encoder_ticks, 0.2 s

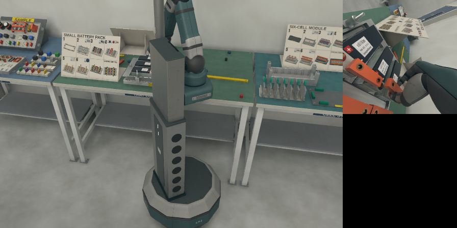R joints -96 18 137 -23 -40, 18 473 989, 35 33 -87, -61 79 6, 9, tips 16 29 124, 15 62 125, 6 44 63. Torso joints 683. Base. Camera -590 -1243 1947, 30 72 -63, 92 -39 -1
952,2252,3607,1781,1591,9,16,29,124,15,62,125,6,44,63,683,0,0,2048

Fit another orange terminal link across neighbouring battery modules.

951,2259,3611,1768,1572,0,16,35,123,16,55,124,6,45,63,683,0,0,2048
